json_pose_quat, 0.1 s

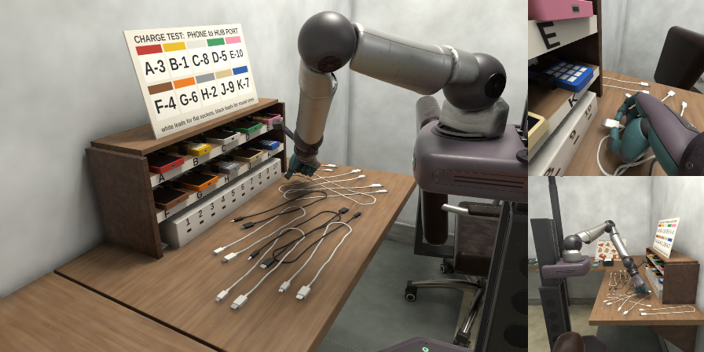R 517 -127 26, 50 -7 -87, -14 -99 1, 4, tips 18 33 107, 18 59 109, 7 44 63, -10 41 57, -22 41 52. Base. Camera 111 922 479, 40 -84 -37, -91 -41 -5
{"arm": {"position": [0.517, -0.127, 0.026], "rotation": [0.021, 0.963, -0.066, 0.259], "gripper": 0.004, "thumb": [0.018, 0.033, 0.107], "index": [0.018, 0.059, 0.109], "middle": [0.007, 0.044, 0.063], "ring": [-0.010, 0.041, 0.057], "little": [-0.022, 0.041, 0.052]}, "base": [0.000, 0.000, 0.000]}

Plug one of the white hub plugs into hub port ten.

{"arm": {"position": [0.533, -0.129, 0.023], "rotation": [0.018, 0.964, -0.062, 0.259], "gripper": 0.000, "thumb": [0.018, 0.038, 0.105], "index": [0.019, 0.053, 0.105], "middle": [0.007, 0.045, 0.063], "ring": [-0.010, 0.042, 0.056], "little": [-0.021, 0.042, 0.051]}}
